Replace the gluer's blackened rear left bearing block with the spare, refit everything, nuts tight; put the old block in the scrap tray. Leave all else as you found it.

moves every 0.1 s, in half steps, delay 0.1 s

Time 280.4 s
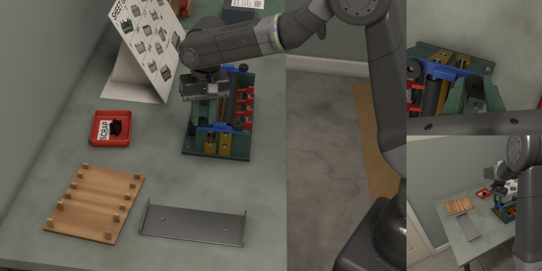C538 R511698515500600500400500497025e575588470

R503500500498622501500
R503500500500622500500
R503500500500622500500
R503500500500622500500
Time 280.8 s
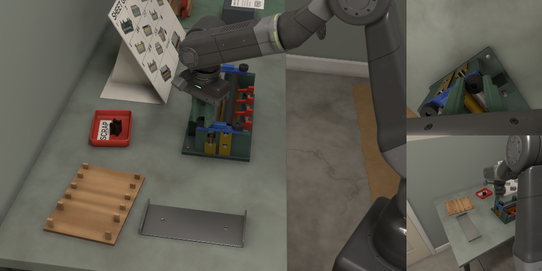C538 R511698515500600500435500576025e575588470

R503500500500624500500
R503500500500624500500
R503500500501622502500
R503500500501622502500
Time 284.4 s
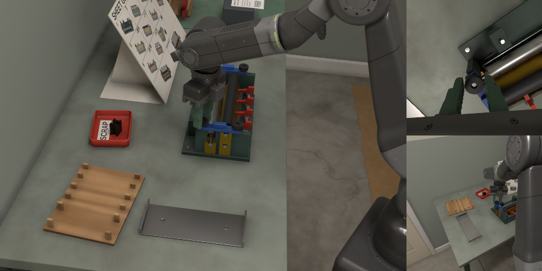C538 R511698515500600500539500592029e575588471

R503498500500434500500
R501498502500474500500
hold
hold
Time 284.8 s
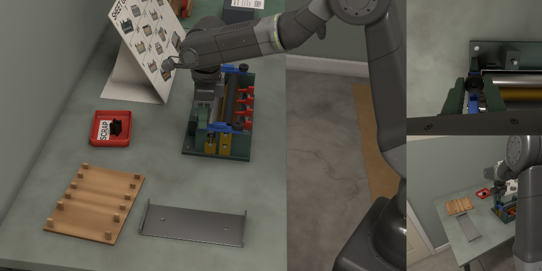C538 R511698515500600500500500600025e575588471

hold
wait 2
R503500500500550500500
R503500500500600500500
R501500502500622500500
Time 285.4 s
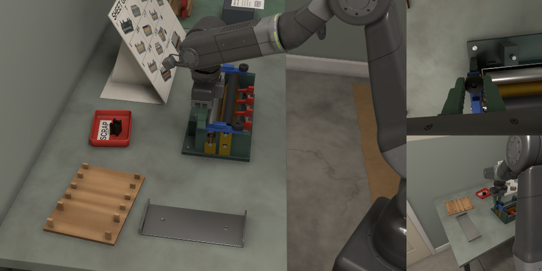C538 R511698515500600500535500594025e575588471

R501500502500622500500
R501500502500622500500
R501500502500622500500
R501500502500622500500
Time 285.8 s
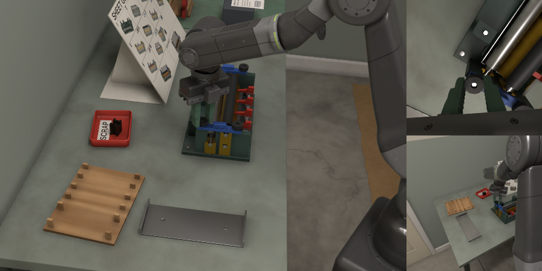C538 R511698515500600500595500532025e575588471

R501500502500622500500
R503500500500622500500
R503498500501622502500
R502498499501622502500
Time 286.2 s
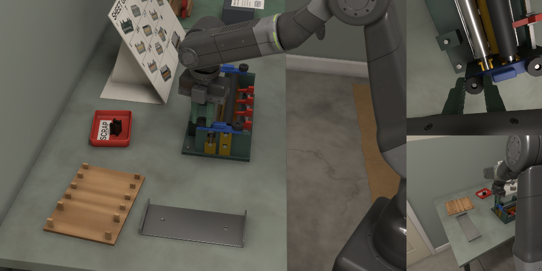C538 R511698515500600500578500438024e575588471

R502498499501616502500
R501498502500576503500
R504498502498534501500
R504498502500510500500
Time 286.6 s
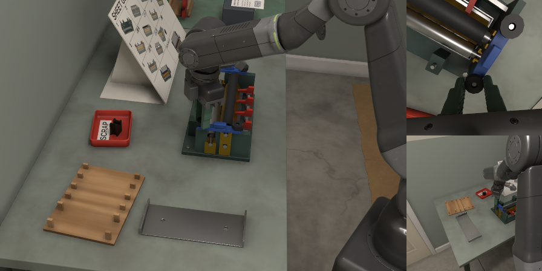C538 R511698515500600500545500411026e575588471

hold
hold
R503498500500502500510
R503498500500502500505
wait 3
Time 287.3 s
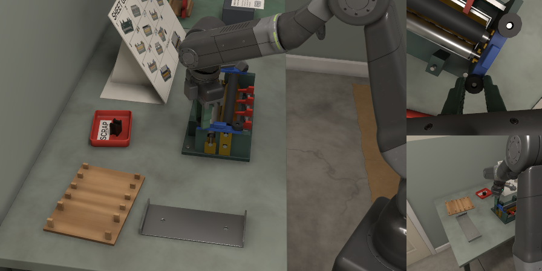C538 R511698515500600500544500410030e575588471

hold
hold
hold
R503476500500498500540
R502456496500490500540
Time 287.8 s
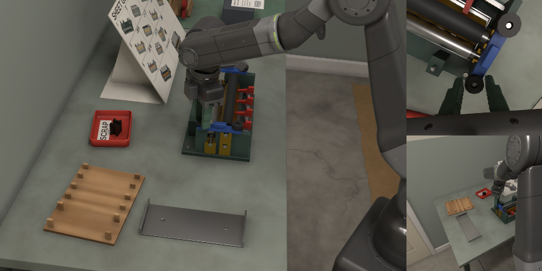C538 R511696515500600500544500410030e575587470

R501458476500454500540
R500476452500416500540
R499492432500396500539
R497506420500392500500
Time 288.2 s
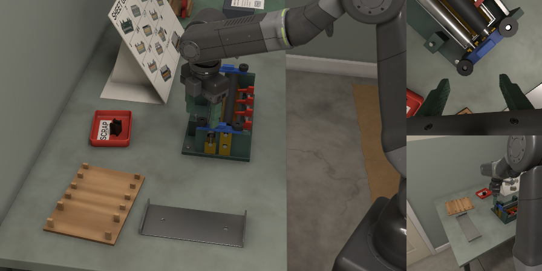C538 R511691506500600500583500444072e579584465

R498518414500392500500
R497522410500394500500
R497524407500394500500
R498526404500392500500
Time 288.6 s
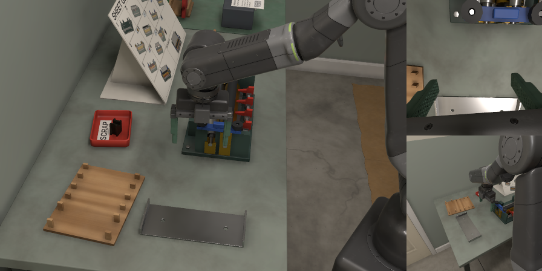C538 R510695487500600501598500519104e580583457

R498528404499392498500
R498530404499394498500
R496530406497394500500
R497528410498398501500
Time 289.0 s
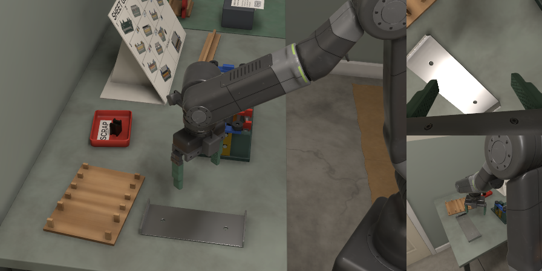C538 R509702464500600500547500588104e578583449

R500522426498416501500
R500514446500440500500
R502506473500468500500
hold
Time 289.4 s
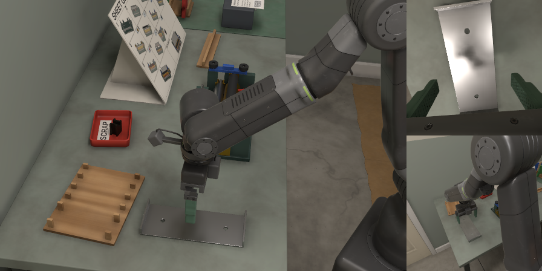C538 R508705455500600501511499599104e577584444

hold
hold
R502516499
R503536500
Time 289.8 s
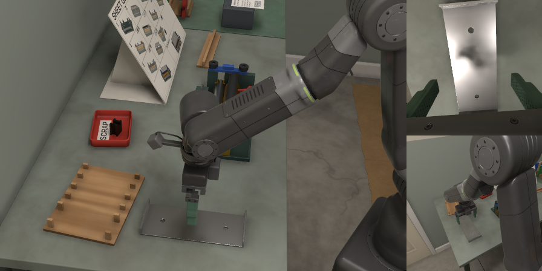C538 R508708455500600500511500599104e576585444

R503554500
R503562500498500501500
R503554500
R504536502
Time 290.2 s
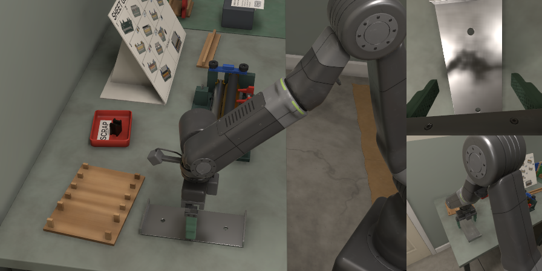C538 R508719455500600500511500599104e568589444

R503524500
R503518500
R503510500
hold
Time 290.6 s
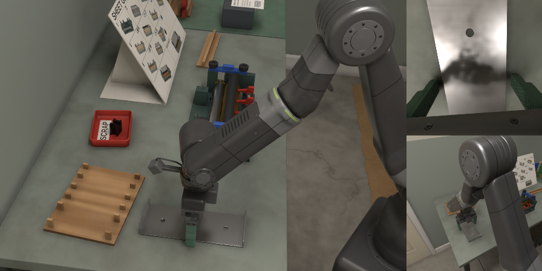C538 R509723455500600500511500599103e565591443

hold
R503500500499500498460
R503500500499500498460
R503500500500500500460
R502500499498500501460
